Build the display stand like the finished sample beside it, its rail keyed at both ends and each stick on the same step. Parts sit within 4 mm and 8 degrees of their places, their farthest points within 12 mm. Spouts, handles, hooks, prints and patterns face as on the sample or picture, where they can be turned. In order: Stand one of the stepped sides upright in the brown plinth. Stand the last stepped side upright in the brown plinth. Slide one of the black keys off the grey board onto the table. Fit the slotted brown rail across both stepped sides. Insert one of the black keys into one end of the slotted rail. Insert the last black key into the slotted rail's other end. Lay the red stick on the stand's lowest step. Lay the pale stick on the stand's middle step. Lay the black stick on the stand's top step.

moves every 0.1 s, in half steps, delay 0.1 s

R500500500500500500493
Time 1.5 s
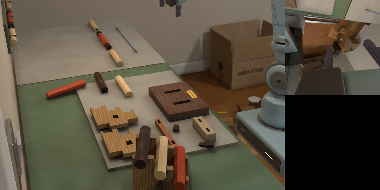C527 R528621653503591541433472569072e602559606

R494504494498498498500
R487512487494494496500
R472524471490486495500
R456536454483480491500
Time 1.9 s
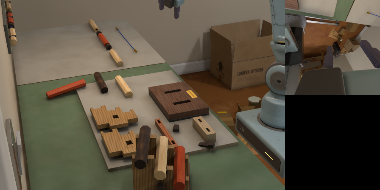C527 R526622651504593538430475568065e601559606

R441548441477474487500
R432558433473468487500
R428560428471464490500
R426560426469464490500
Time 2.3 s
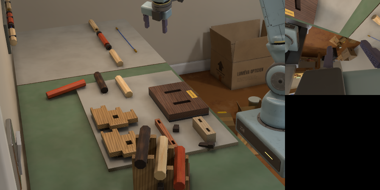C527 R513633637506597522416493554065e590562612

R428560428470466492500
R428560426470464496500
R428560426470464498500
R428558428470464498500e420554536
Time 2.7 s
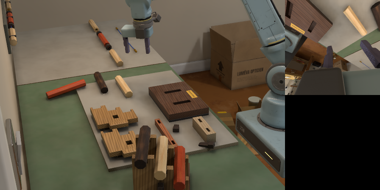C527 R497646621508600502405508529065e573569619

R426558428468464500500
R426558428468466504500
R428556428470466506500
R428556428468466506500
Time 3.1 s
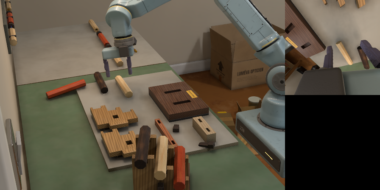C527 R482659605511598481401511500065e555582625

R430556432470468508500
R439550439472472509500
R454536454478480507500
R468524470486486505500
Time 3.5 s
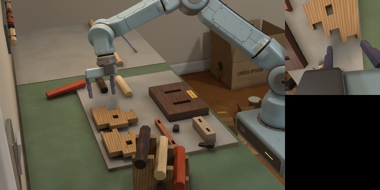C527 R468670591513592463403503475065e539599627

R483512485492492504500
R494504494
hold
hold
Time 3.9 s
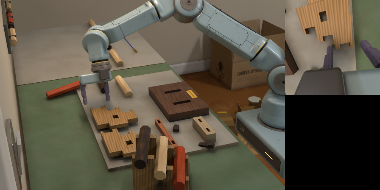C527 R464673588513591460404500471065e534605627

hold
R500506500
R502514496500502500500
R503526488
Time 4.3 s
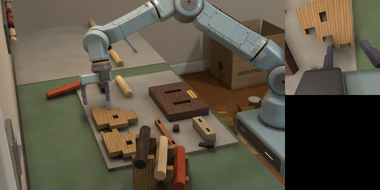C527 R465673587512591460404500471065e534605627

R503534484
R501536484498500500500
R499532486
R499522488
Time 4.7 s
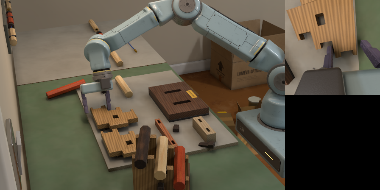C527 R465680584512590459404500471065e533607627

R500512492500500500460
R500504498500500500460
R500500500500500500460
R500500500500500500460
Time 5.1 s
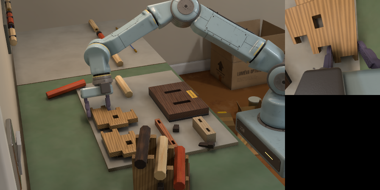C527 R465683583512590459404500471051e532609627

R500500500500500500490
R500500500500500500490
R500498500502500500490
R500490502
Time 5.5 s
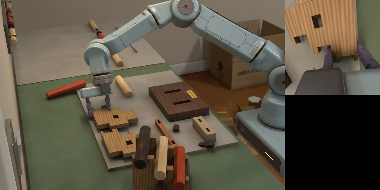C527 R465683583512590459404500471050e532609627

R504480504506500502500
R513460509516500505500
R525444515528500508500
R543436524541500514500
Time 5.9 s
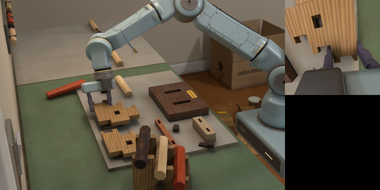C527 R467677584510594467404500472050e534604624

R558434535553500515500
R570436542557500517500
R578440544559500517500
R585442546561500517500
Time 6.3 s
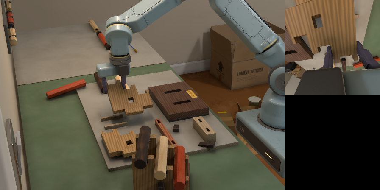C527 R480663592498600505404499471050e550583614

R585444546561500517500e593434447
R585450548559500517500
R585454548559500517500
R580462542559500517500
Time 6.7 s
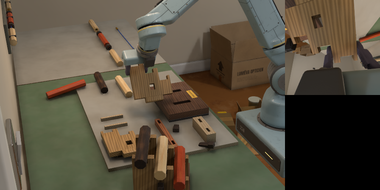C527 R498652603485586548404499471050e571568602

R574470540559500517500
R566482535557502515500
R552494527549502513500
R533504518539500510500
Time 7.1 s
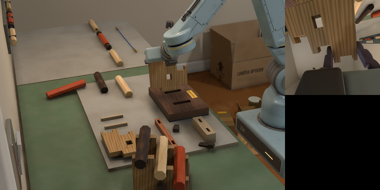C527 R514646611476556579404499471050e582563595

R517506509524500505500
R506506504512500501500
hold
hold
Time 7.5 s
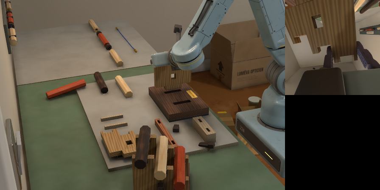C527 R517647613474542587404500471050e579565592

hold
R500502498
R500506500
R498512500
R500518500
R500520500
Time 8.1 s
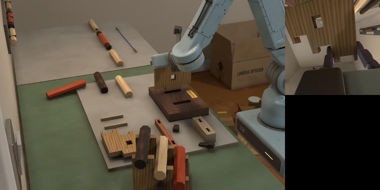C527 R517649613474542587404500471050e578565592

R500520500
R500520500498500502500
R500522500
R500520500
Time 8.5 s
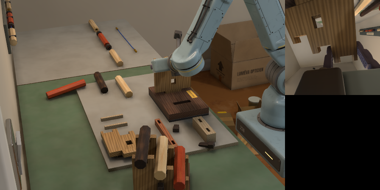C527 R517652613473542587404500471050e575566591

R498516498
hold
R500510500
hold
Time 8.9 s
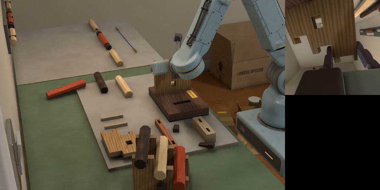C527 R517654613473542587404499471051e573567591

R500510500498498498500
hold
hold
R500506500
R500504500500500500514
R500502500
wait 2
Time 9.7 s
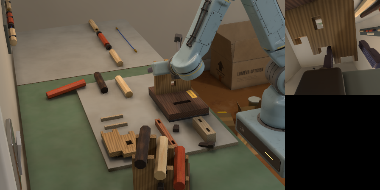C527 R517655613474542587404499471065e573567591

hold
R504500500
R508500500
R510496495
R507492488
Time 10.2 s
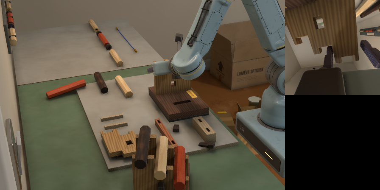C527 R518655613473542587404499471065e574567591

R510486471
R514480455
R513478441496500498500
R504480434490500497500
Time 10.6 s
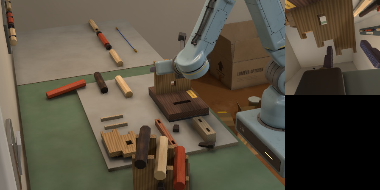C527 R520652607473542587404499471065e577566589

R486494429476500493500e502500500
R466512430461500488500
R446530431447500483500
R432540428437500481500
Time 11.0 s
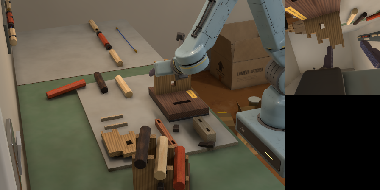C527 R518650592476558578404499471065e578566589

R424546426431500480500
R424544428431500480500
R424542426431500480500
R424542426431500480500e413556557
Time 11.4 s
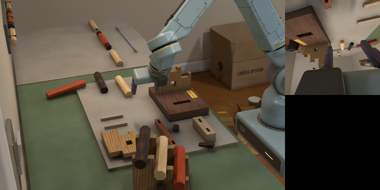C527 R503659575488590541404500471065e566571594

R424540426431500480500
R424538426431502480500
R432534431435502481500
R441528443443500485500
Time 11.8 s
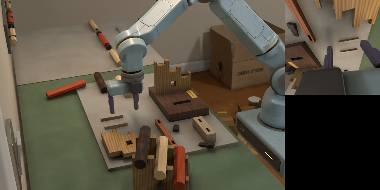C527 R486668558503600492404501471065e547585605

R456520460459500488500
R473514475474502491500
R487506489
hold
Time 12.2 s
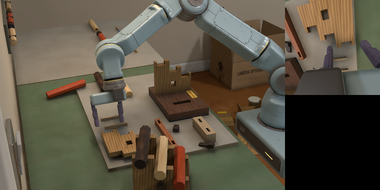C527 R477672549512591461404501471065e535600612

R500500498
R500502500
hold
hold
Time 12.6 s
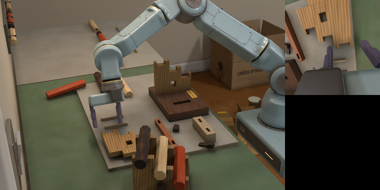C527 R476672548512591460404500472065e534600612

R500508498498500500500
R502516496498498500500
R504528492
R503536486
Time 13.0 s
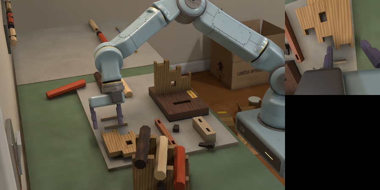C527 R477674548513590459404500471065e533601613

R501538484498500500500
R499534484
R499522488
R500510492500500500460
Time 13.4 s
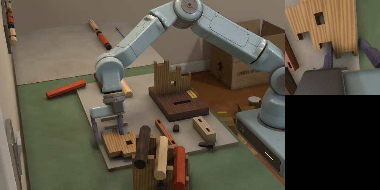C527 R477682545513590458404500471065e531605612

R500504498500500500460
R500502500500500500460
R500500500500500500460
R500500500500500500490
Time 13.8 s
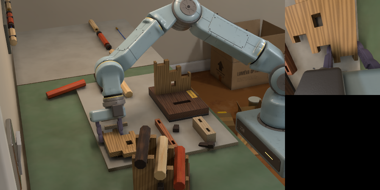C527 R477683544513590458404500471051e530606611

R500500500500500500490
R500498500500500500490
R500490500502500502500
R504478504506500502500
